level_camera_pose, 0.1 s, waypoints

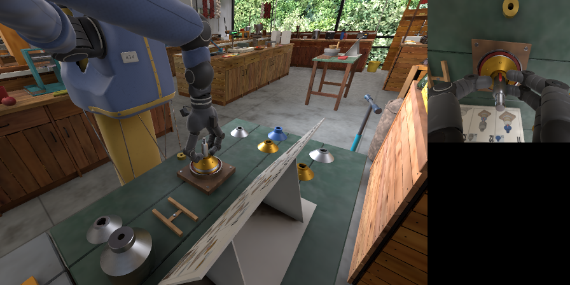R -43 370 528, 0 100 0, 63 0 78, 24, tips 0 -24 158, 15 22 160, -15 22 160. Base. Camera 452, -2 52 86, 100 3 0
R489593382500600500563500578024t500500500i500500500m500500500 B500500500

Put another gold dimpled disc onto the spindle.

R489594382500600500563500578009t500503498i500496499m500496498
